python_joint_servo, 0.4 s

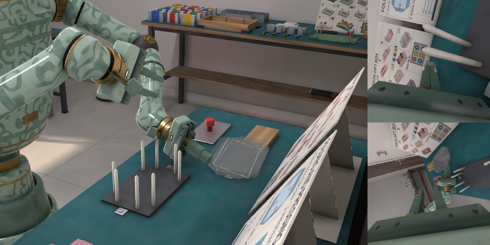R joints 68 36 -42 93 114 -75 81, 592 -89 286, 30 82 -49, -16 -46 -87, 24. L joints 70 26 -99 83 -11 -53 37, 657 75 50, 92 -27 -28, -29 -2 -96, 0. Torso joints 301. Base. Camera 983 -849 583, -36 84 -41, 92 40 2
right.servo_j([1.194, 0.626, -0.733, 1.622, 1.994, -1.308, 1.419])
right.gripper.move(0.024)
left.servo_j([1.219, 0.456, -1.731, 1.446, -0.195, -0.923, 0.645])
left.gripper.move(0.000)
torso.move(0.301)
base.move(0.000, 0.000, 0.000)

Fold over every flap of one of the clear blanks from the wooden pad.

right.servo_j([1.195, 0.627, -0.733, 1.623, 1.995, -1.309, 1.420])
left.servo_j([1.211, 0.509, -1.679, 1.572, -0.326, -1.027, 0.666])
